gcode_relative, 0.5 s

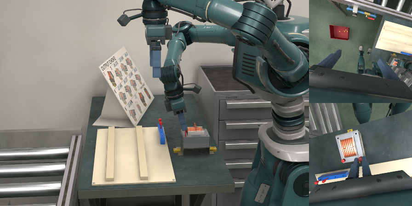R 300 -181 109, -26 -4 -96, -1 100 -4, 10. L 430 234 442, 0 0 -100, 0 -100 0, 110. Base. Camera 515 1585 788, -6 -95 -31, -100 6 -1

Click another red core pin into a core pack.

T1 G91 G1 X-0.2 Y-0.4 Z-21.3 A0.0 B0.0 C0.0 S0.0
